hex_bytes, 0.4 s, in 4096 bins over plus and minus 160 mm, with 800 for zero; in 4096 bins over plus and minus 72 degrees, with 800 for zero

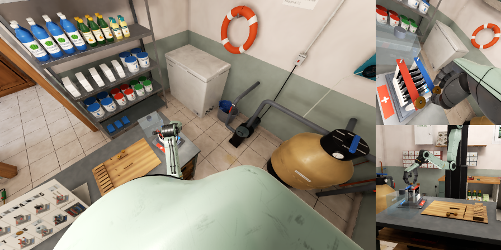R -95 778 472, 1 100 0, 14 0 99, 26, tips 19 34 148, 31 78 150, 8 78 149, -13 50 73. Base. Camera 940, 0 82 58, 100 0 0

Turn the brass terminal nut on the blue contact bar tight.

8008017FC7FB8074DDC608008008008008008008008008008007F4837800800800
